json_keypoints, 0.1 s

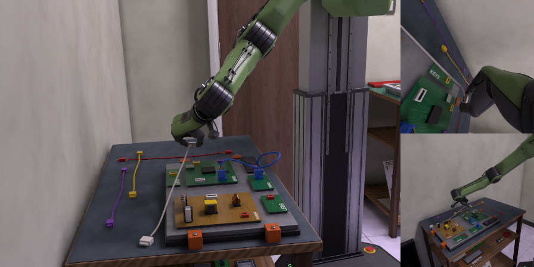R 217 -625 913, -60 32 -73, -47 -88 0, 11, tips 16 27 124, 15 62 126, 6 45 63, -10 43 56. Base. Camera 1372 -864 1271, -94 22 -27, 24 97 -5
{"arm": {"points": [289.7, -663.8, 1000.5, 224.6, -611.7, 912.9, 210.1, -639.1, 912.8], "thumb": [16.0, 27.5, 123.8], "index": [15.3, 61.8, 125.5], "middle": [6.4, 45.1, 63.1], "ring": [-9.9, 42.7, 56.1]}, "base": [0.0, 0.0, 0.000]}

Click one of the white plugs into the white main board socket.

{"arm": {"points": [289.4, -663.7, 1001.5, 221.9, -616.3, 913.7, 212.6, -634.0, 913.6], "thumb": [18.1, 46.8, 118.0], "index": [18.7, 43.3, 118.2], "middle": [6.4, 44.7, 63.1], "ring": [-9.9, 42.8, 56.2]}}
